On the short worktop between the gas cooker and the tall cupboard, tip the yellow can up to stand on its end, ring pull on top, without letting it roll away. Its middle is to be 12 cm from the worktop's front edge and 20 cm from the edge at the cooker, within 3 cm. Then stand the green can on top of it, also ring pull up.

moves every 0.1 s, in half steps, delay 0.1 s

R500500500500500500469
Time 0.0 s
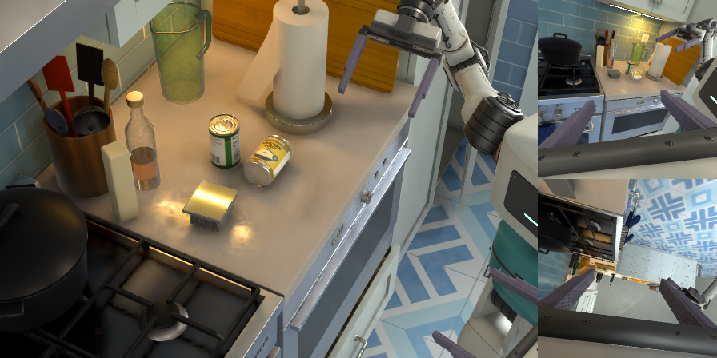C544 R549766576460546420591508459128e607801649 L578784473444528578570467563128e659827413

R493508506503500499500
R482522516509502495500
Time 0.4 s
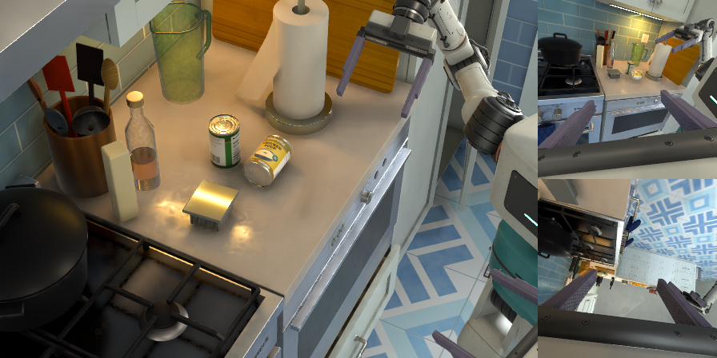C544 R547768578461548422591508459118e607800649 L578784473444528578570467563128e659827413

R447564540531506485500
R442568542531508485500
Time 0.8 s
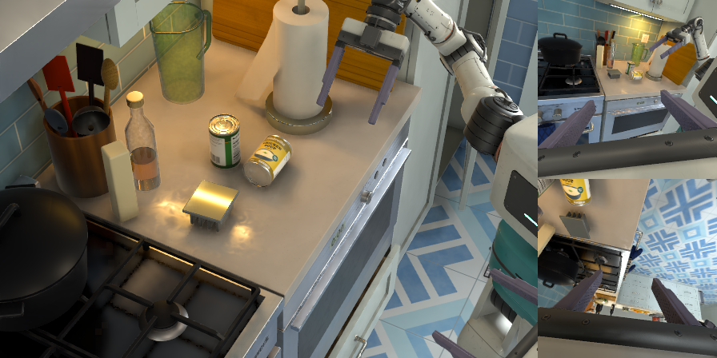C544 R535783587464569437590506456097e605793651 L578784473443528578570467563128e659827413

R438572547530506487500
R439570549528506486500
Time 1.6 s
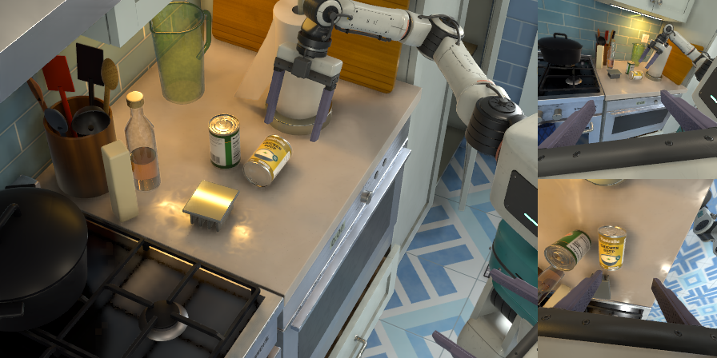C544 R509814610479593470588505453097e590782650 L578785473443528578570467563128e660827413

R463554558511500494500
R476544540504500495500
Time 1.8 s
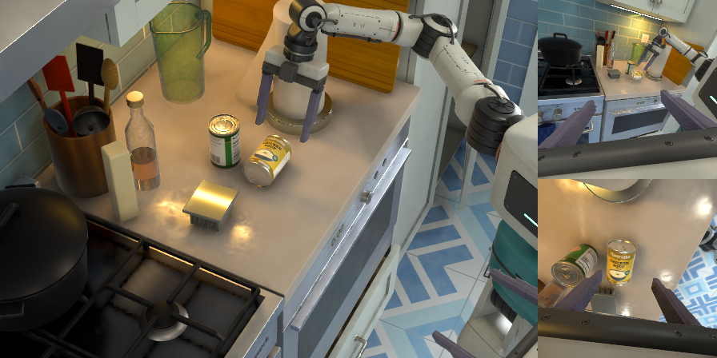C544 R505820617482595475588504453097e587781650 L578784473443528578570467563128e659827413

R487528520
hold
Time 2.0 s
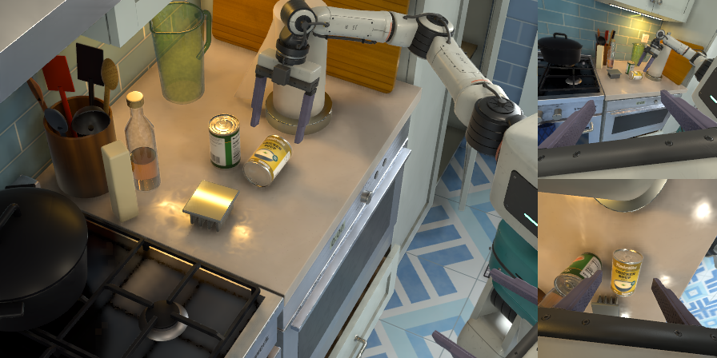C544 R503825621484596476588503453097e585780649 L578784473443528578570467563128e659827413

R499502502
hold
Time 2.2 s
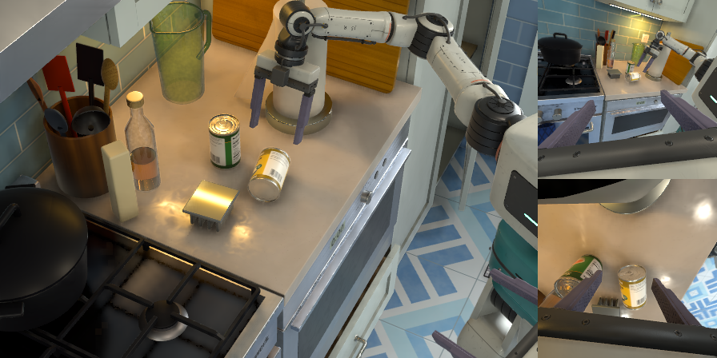C544 R502825621483596476588503453097e585780649 L578785473443528578570467563128e659827413

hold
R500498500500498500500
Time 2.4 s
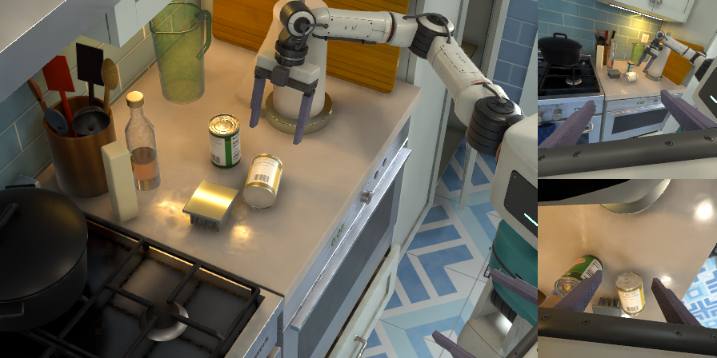C544 R502825621483596476588504453097e585780649 L578785473444528578570467563128e659827413

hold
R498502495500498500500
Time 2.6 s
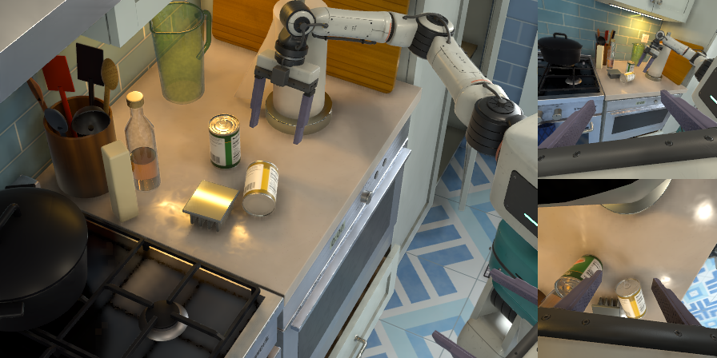C544 R502825621483596476589504454097e585780649 L578784473444528578570467563128e659827413

R493506482497494501500
R489512466495486502500
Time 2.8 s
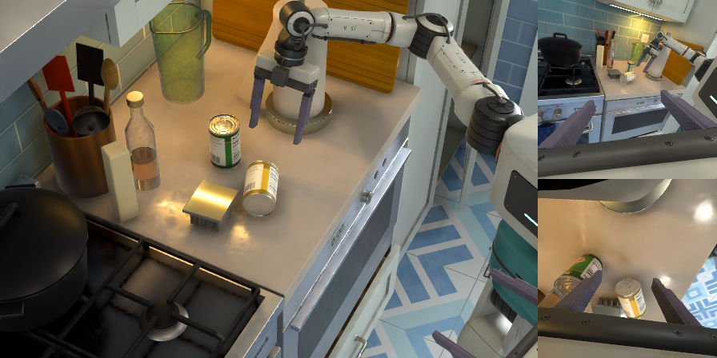C544 R502826620484596476589504455097e585780649 L578784473443528578570467563128e659827413

R484518453495480502500
R480522445492476503500
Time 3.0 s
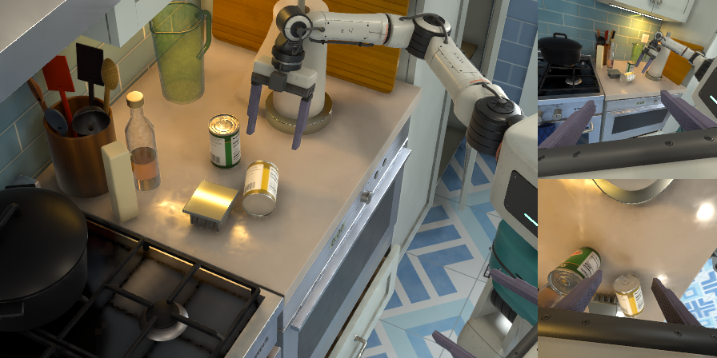C544 R501827616484595473592504460097e584780649 L578784473443528578570467563128e659827413

R479526443492474503500
R482530446492476503500
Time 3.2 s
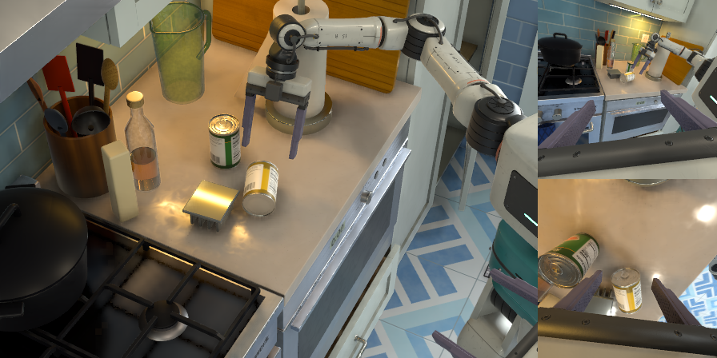C544 R498830610486594468595503469097e581780648 L578784473443528578570467563128e659827413

R485534450492478503500
R486536457495480502500
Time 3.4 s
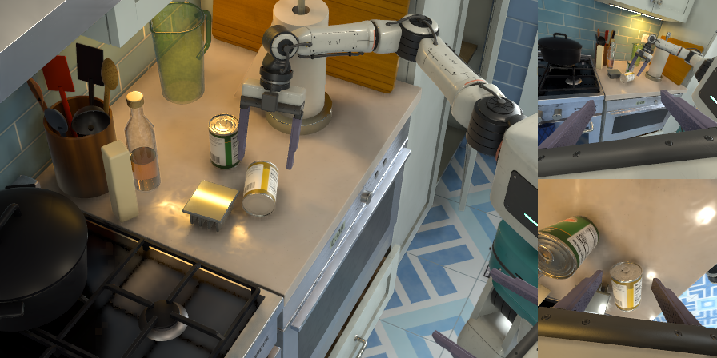C544 R496833604488593465597504478097e577779646 L578784473443528578570467563128e659827413

R491534465495484502500
R494532473495488502500
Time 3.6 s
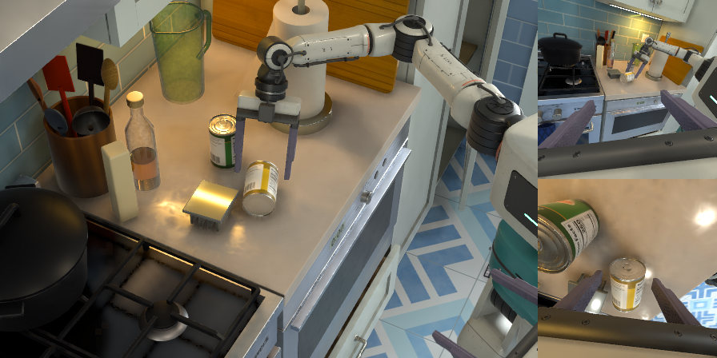C544 R495837600491592462599504485097e574779645 L578784473443528578570467563128e659827413

R497528483497490503500
R498522486497492501460
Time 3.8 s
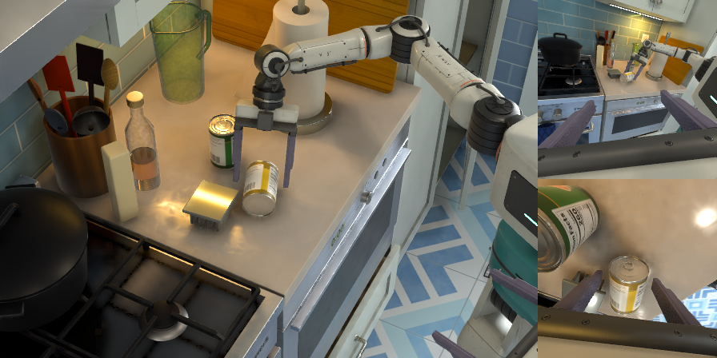C544 R495841597492591460599504489097e573779645 L578784473443528578570467563128e659827413

R498516490498496499460
R498512495500498500460
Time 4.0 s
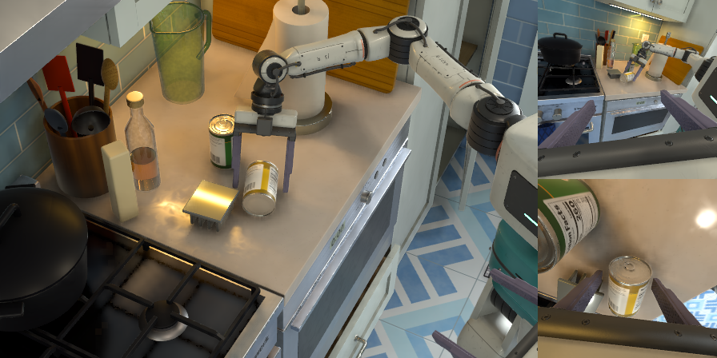C544 R494843596493591459600504492097e572779644 L578784473443528578570467563128e659827413

R499506497499498502460
R501502498499500502460
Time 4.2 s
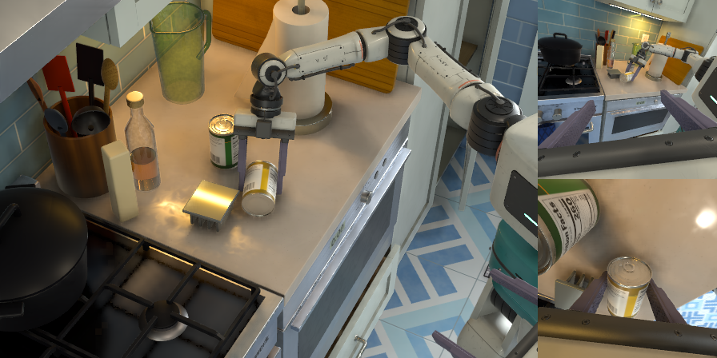C544 R494844595493591459600504492070e571779644 L578784473443528578570467563128e659827413

R501502498500500500490
R500502500500500500490
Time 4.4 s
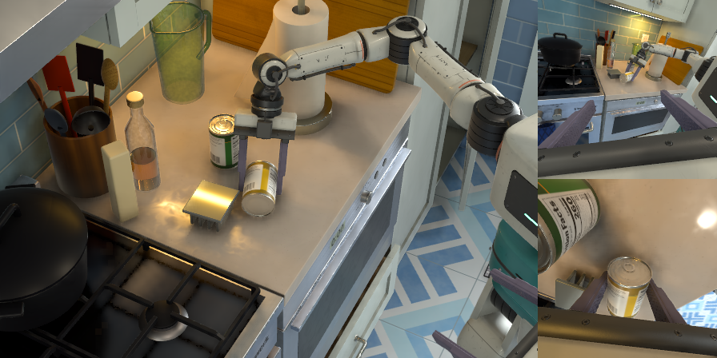C544 R494844595492591459600505492070e571779644 L578784473443528578570467563128e659827413

R500502500500500500490
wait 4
R502492501501494503500
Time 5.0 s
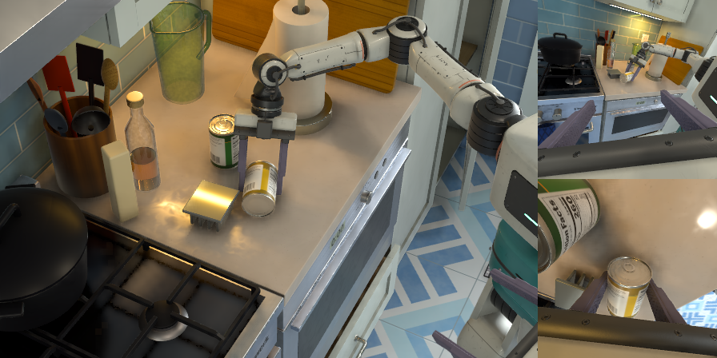C544 R494844595492591459600505492070e572779644 L578784473444528578570467563128e659827413

R502482501506486507500
R502472501510478513500
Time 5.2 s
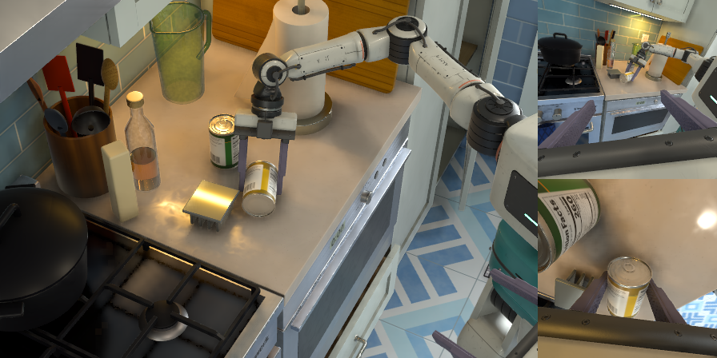C544 R495844595492591459600506494070e572779644 L578785473444528578570467563128e659827413

R504468500511474516500
R505466502512472518500
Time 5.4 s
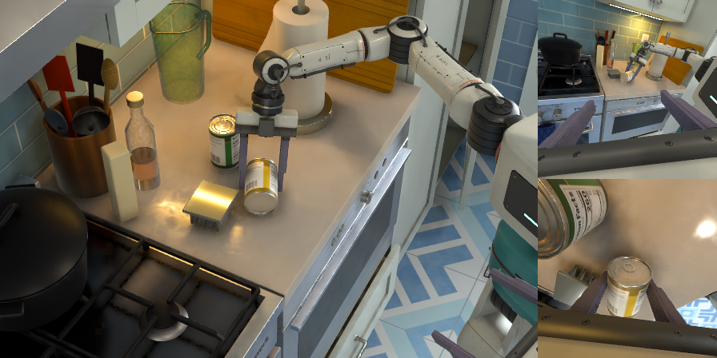C544 R495841595491592462599510502070e572779644 L578785473444528578570467563128e659827413

R506468501511472520500e517506505
R510472498510472522500e521512507
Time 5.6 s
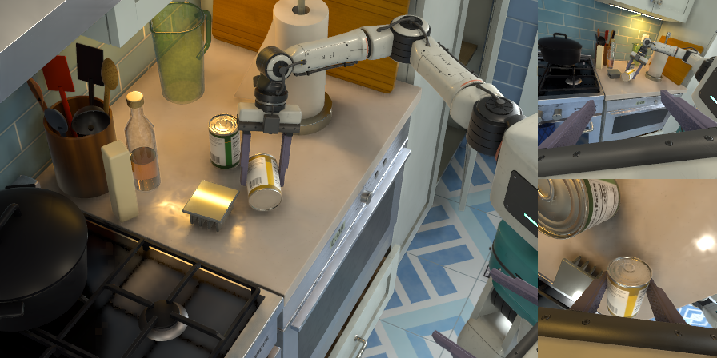C544 R495838596489593466598517513070e573779645 L578784473444528578570467563128e659827413

R508476497510472522500
R508478497513474521500
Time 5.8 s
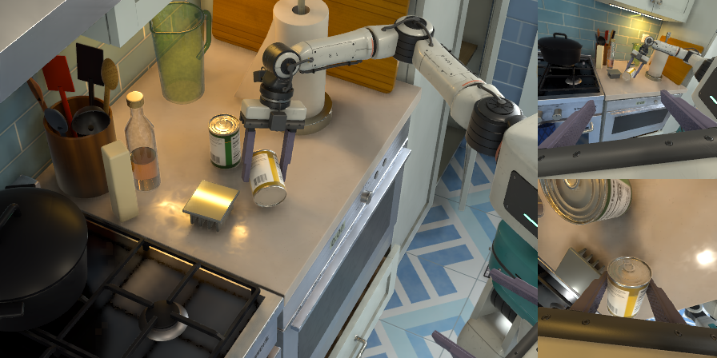C544 R496835596485594468594524525070e576780646 L578784473444528578570467563128e659827413

R508480497512474523500
R509482495510474522500
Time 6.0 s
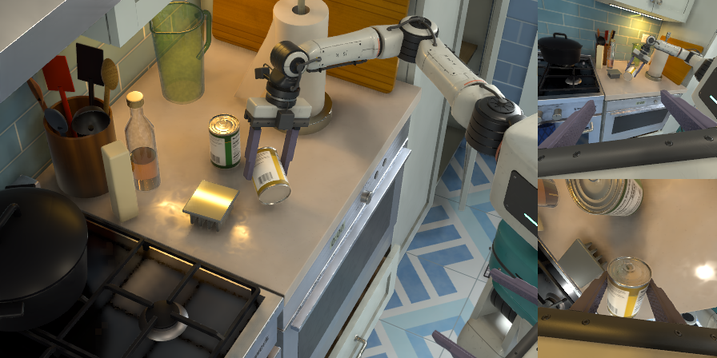C544 R497833595481594470590529533070e578780647 L578784473444528578570467563128e659827413

R507482494510476522500
R507484494512476523500
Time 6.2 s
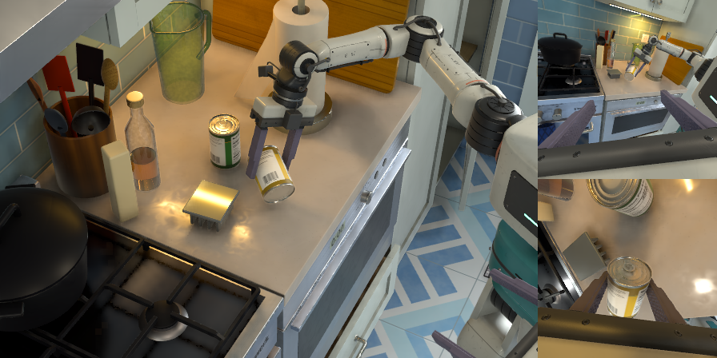C544 R498831595476593473584534543070e581781648 L578785473444528578570467563128e659827413

R508486492512476523500
R508488492512476523500
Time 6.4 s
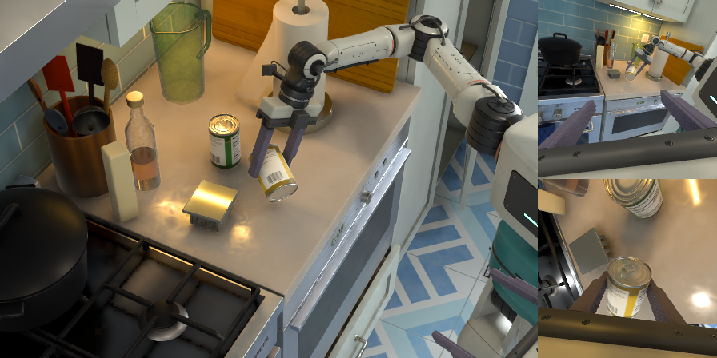C544 R498829594469592475574540554070e583781649 L578785473444528578570467563128e659827413

R504488491513476525500
R504490491513476525500
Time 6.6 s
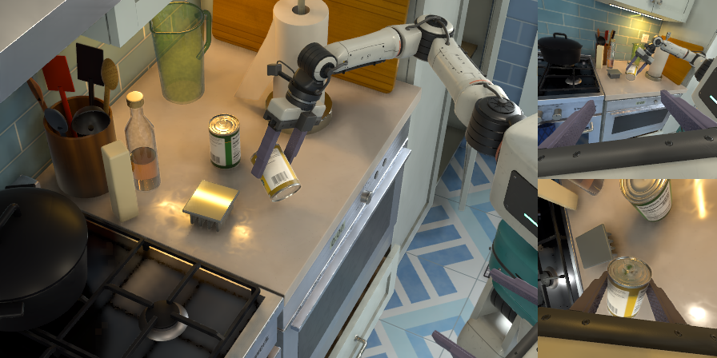C544 R499828593463590476565543562070e587781649 L578784473444528578570467563128e659827413

R506492492513478525500
R504492491513478525500e532512506
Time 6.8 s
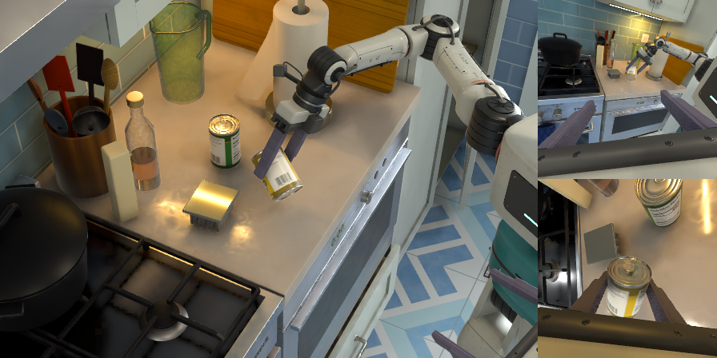C544 R500827592456587477554546570070e590782650 L578785473444528578570467563128e659827413

R502494490514478524500
R502496490514478524500
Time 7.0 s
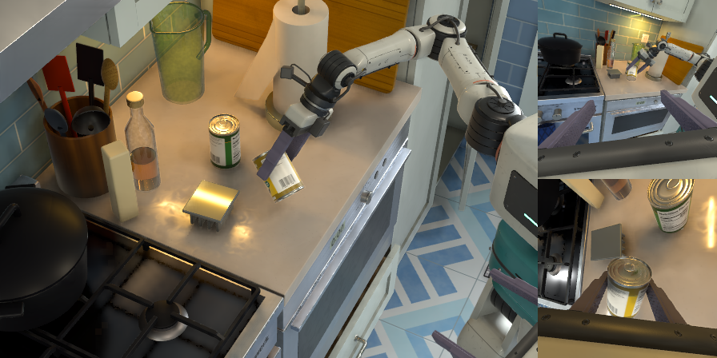C544 R500827592450583477544547577070e594783651 L578785473444528578570467563128e659827413

R502496490514478524500
R502496490513478525500
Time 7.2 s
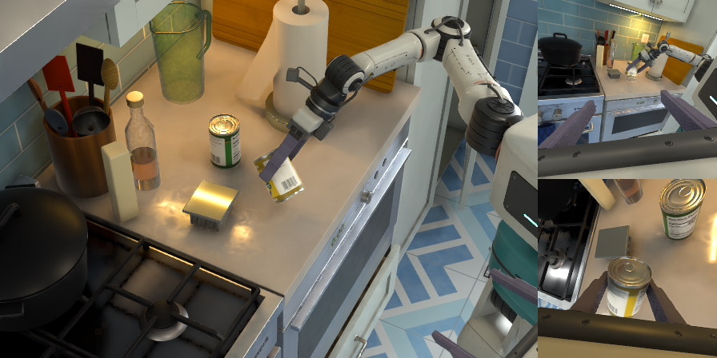C544 R500827591446581478535546581070e596783651 L578784473444528578570467563128e659827413

R501498492515478526500
R501500492515478524500
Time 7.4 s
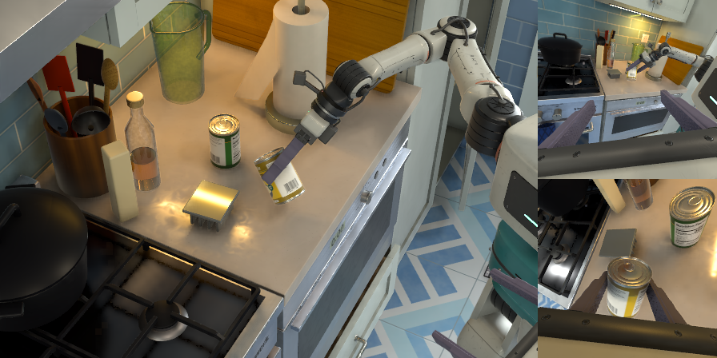C544 R500826590440577477524545586070e600784652 L578784473444528578570467563128e659827413

R500500489515478524500e529510500
R500500491515480524500
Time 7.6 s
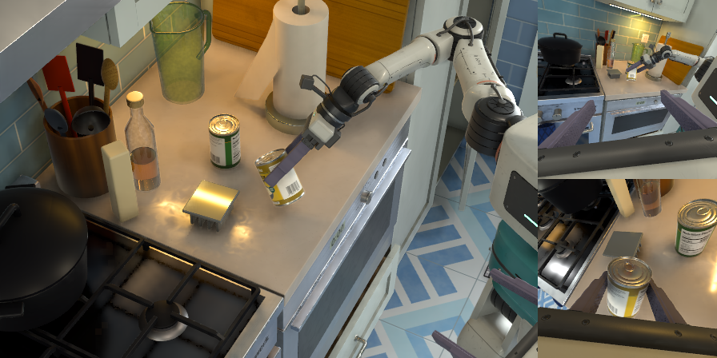C544 R500826588433571476509540591070e604784652 L578784473444528578570467563128e659827413

R500500491515480526500
R501500492515480524500
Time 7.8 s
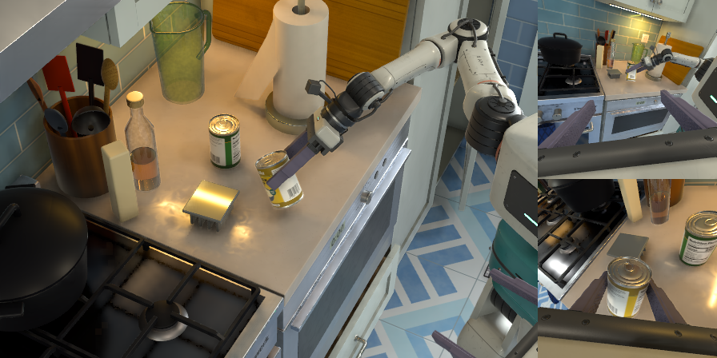C544 R500827587430567475501537593070e607785652 L578784473444528578570467563128e660826413

R501500492517480525500
R499502493517480525500
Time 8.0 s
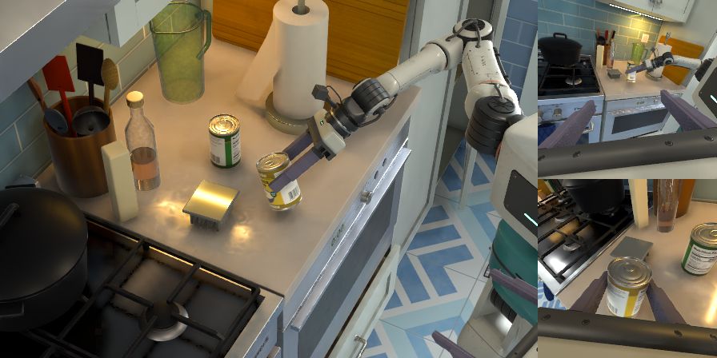C544 R500827586425560472488529595070e610786652 L578785473444528578570467563128e660827413

R499502493515480524500
R501502494515480524500
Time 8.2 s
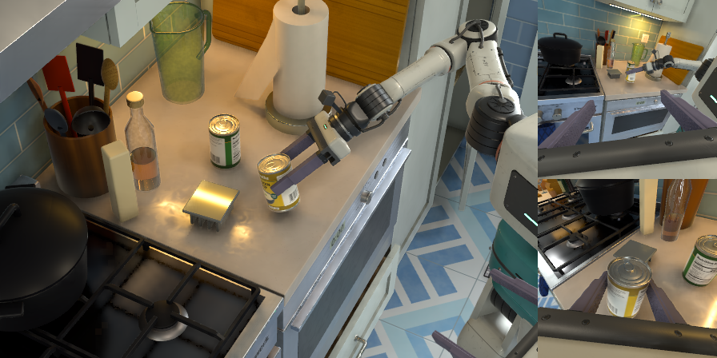C544 R500827586421554470478521595070e612786651 L578785473444528578570467563128e660827413

R501502494517480525500
R500504496515484520500
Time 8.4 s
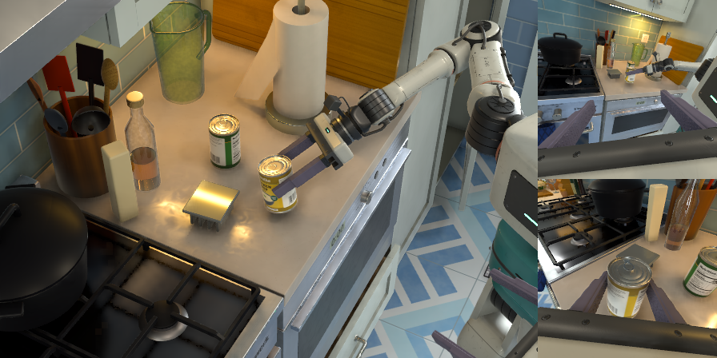C544 R500828585419549467469513594070e615787651 L578785473444528578570467563128e660827413

R501504498510490513500
R500502500506496507500
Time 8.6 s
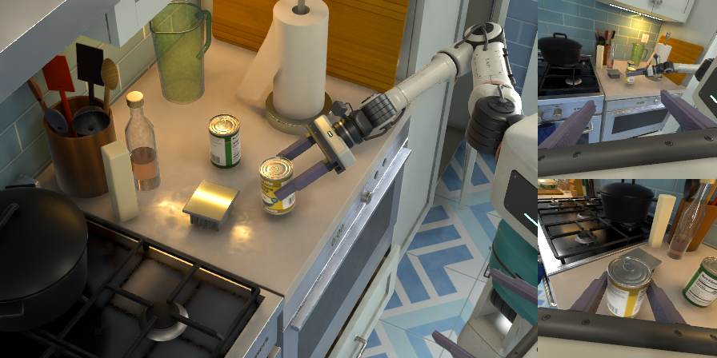C544 R500828584417544465463504593070e616788651 L578784473444528578570467563128e660827413

hold
hold
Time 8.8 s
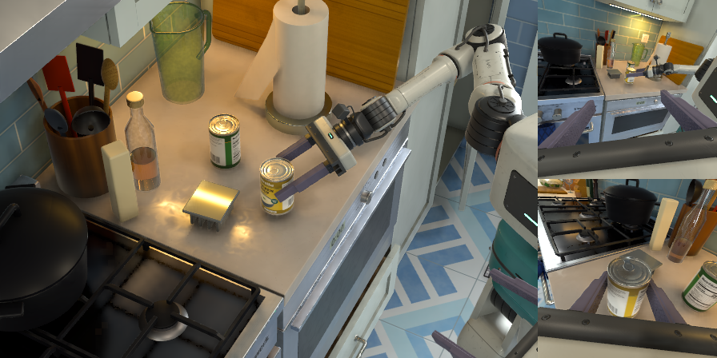C544 R500829584417542464461501592070e617788650 L578785473444528578570467563128e660827413

R503502499
R503508499499500502500
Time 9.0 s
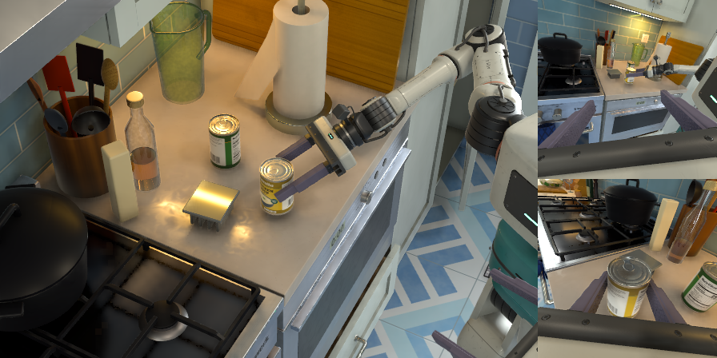C544 R499829584417542464461501592070e617788651 L578784473444528578570467563128e660827413

R500512500
R500512500
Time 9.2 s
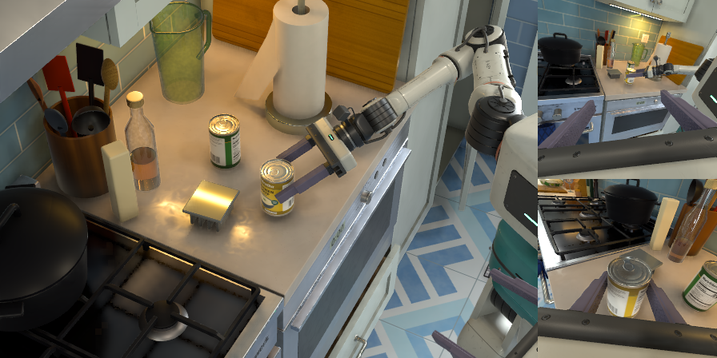C544 R500829584417542464461501592070e617790650 L578784473444528578570467563128e660827413

R500512500
R500512500
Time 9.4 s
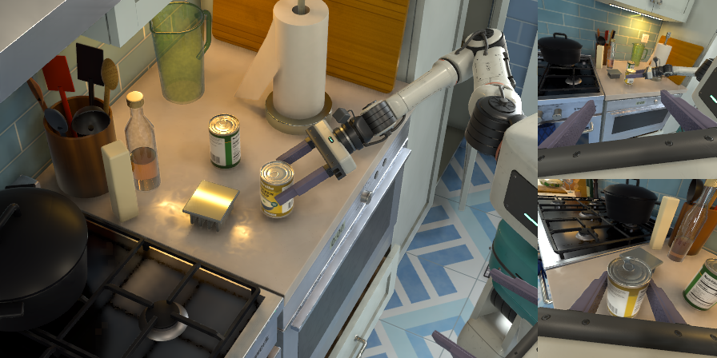C544 R499831584416542464461501592070e617791650 L578785473444528578570467563128e660827413

R500508500
R502504501
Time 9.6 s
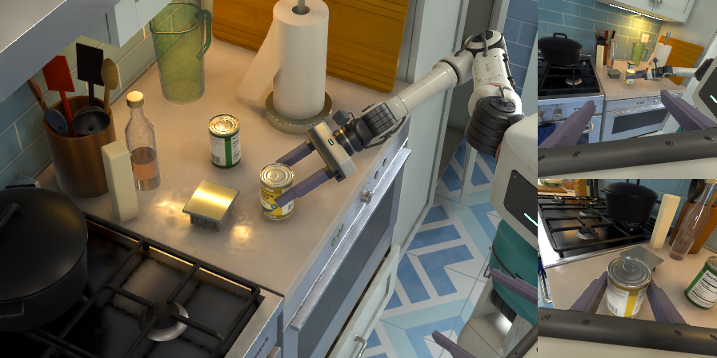C544 R499833584416542464461501592070e617792650 L578785473444528578570467563128e660827413

R502500501
hold
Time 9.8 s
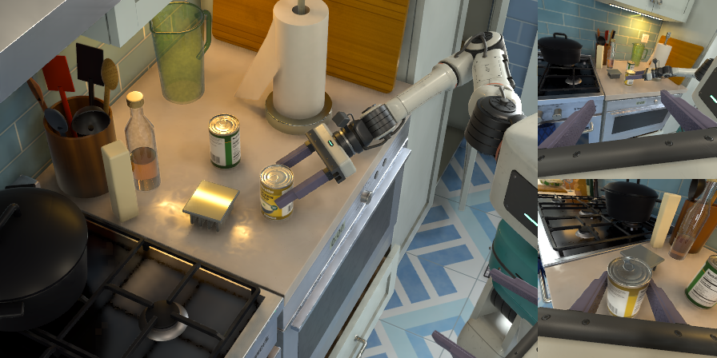C544 R499833584416542464461501592070e617793650 L578785473444528578570467563128e660827413

hold
R500502500
R500504500
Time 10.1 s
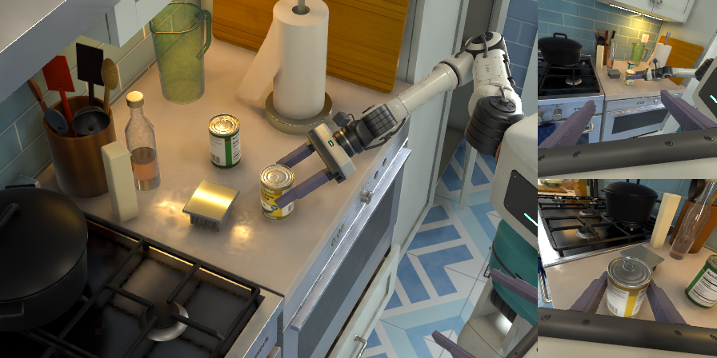C544 R500833584416541464461501592070e618793650 L578785473444528578570467563128e660827413

R500506500
R500508500
R500500500
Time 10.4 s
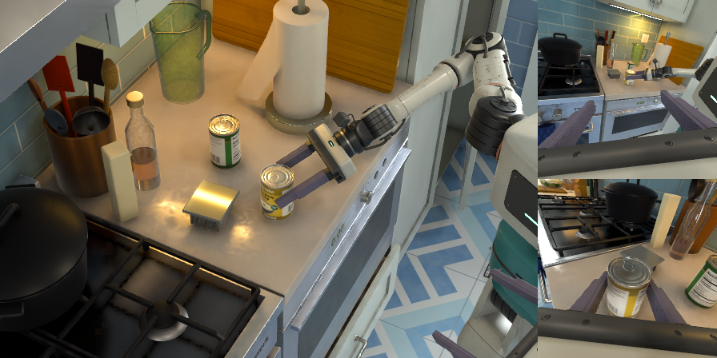C544 R500833584416541464461501592070e618793650 L578784473443528578570467563128e660826413

hold
hold
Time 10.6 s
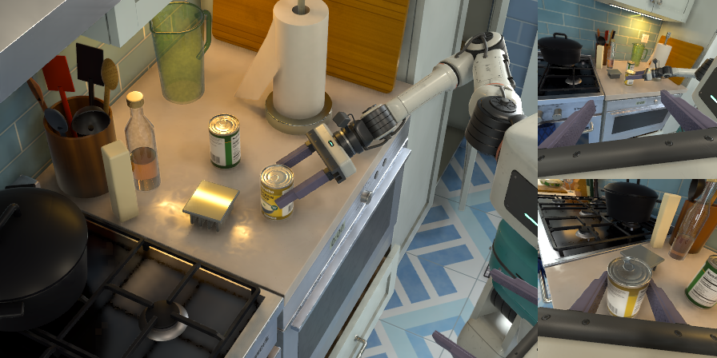C544 R500833584416541464461501592070e618793650 L578785473443528578570467563128e660827413

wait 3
R500500500500500500540
R500500500500500500540
R500498500501500498540
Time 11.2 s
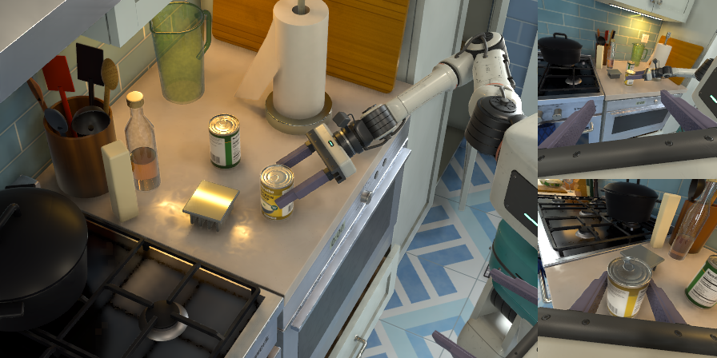C544 R500833584416541464461501592070e618793650 L578784473444528578570467563128e660827413

R500498500501500498540
R500500500500500500531
